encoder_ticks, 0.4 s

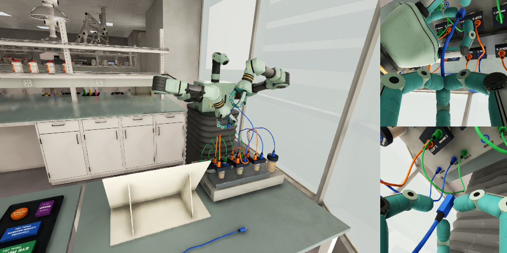R joints 114 50 -108 128 -82 58 37, 382 -92 307, 0 55 -84, -95 -26 -17, 29, tips 0 -23 133, 20 11 133, -20 11 132. L joints 110 11 -78 96 -101 94 161, 437 -106 433, 8 -42 -91, -16 89 -42, 0, tips 0 8 133, 6 -4 133, -6 -4 133. Torso joints 418. Base. Camera 1251 -738 658, -86 38 -33, 40 92 4
3350,2617,824,3510,1112,2713,2473,29,0,-23,133,20,11,133,-20,11,132,3299,2178,1166,3137,898,3121,3874,0,0,8,133,6,-4,133,-6,-4,133,418,0,0,2048

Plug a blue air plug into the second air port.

3345,2616,822,3503,1112,2713,2465,20,0,-17,133,16,9,133,-16,9,132,3299,2178,1166,3136,898,3121,3874,14,0,-9,119,-16,9,110,15,9,110,418,0,0,2048
